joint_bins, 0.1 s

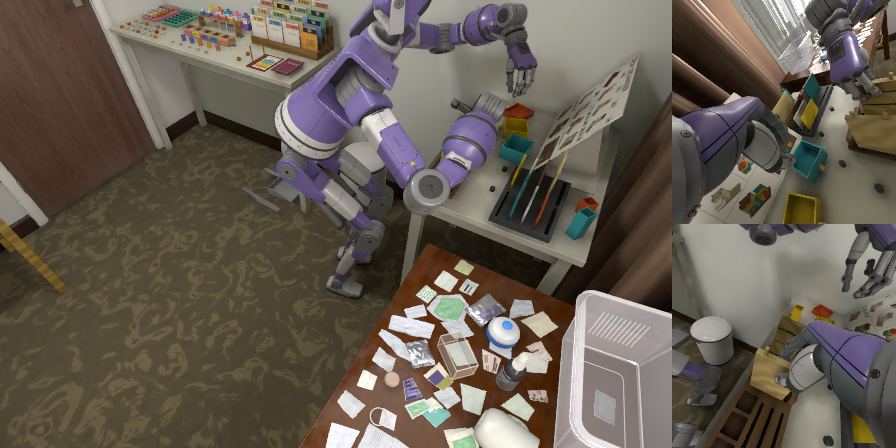R joints 85 40 -54 124 86 -77 2, 366 -17 863, -28 4 -96, 26 97 -3, 3, tips 14 36 124, 24 55 125, 3 55 124, -10 43 56. L joints 81 54 -28 114 89 -76 -15, 501 162 953, 9 -15 -98, -49 85 -17, 20, tips 16 -29 124, 23 -64 126, 7 -64 125, -10 -40 66. Torso joints 330. Base. Camera 295 -1087 1590, -21 64 -74, 96 28 -3

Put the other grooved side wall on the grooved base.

128 128 128 129 128 128 129 0 127 120 132 129 132 130 128 132 130 128 128 128 128 128 128 128 128 128 128 55 128 128 128 128 128 128 128 128 128 128 128 128 128 128 128 128
